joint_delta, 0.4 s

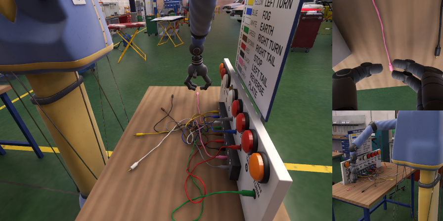R joints 88 5 -117 99 -52 -11 15, 637 208 69, 6 21 -97, -97 24 -1, 21, tips 0 -23 158, 15 21 160, -15 21 160. Torso joints 894. Base. Camera 624 -799 538, -16 83 -53, 99 16 -6

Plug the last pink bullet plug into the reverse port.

R496438487428521565361499t500500500i500500500m500501500 T499
